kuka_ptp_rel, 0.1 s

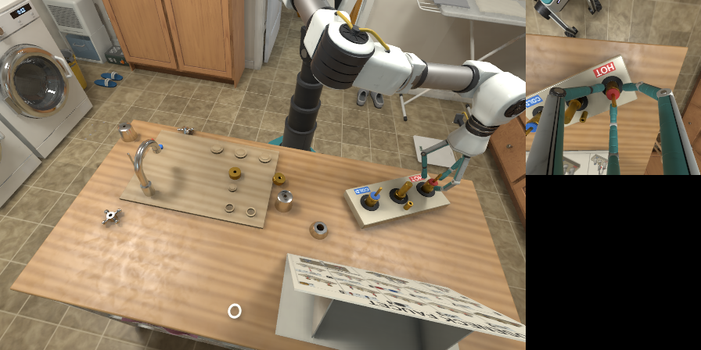R joints 84 26 -96 92 80 -79 48, 631 -55 85, 6 2 -100, 94 32 7, 40, tips 0 -26 199, 23 13 200, -23 13 199. Torso joints 427. Base. Camera 699 -757 698, -47 36 -81, 55 83 5

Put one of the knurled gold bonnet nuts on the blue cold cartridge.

PTP_REL {A1 0.47, A2 0.30, A3 0.28, A4 0.47, A5 0.46, A6 -0.44, A7 -0.46}
GRIP(41.4)
SET_thumb({thumb_x 0.0, thumb_y -3.0, thumb_z 0.0})
SET_index({index_x 3.3, index_y 1.7, index_z -0.4})
SET_middle({middle_x -2.2, middle_y 1.1, middle_z 0.0})
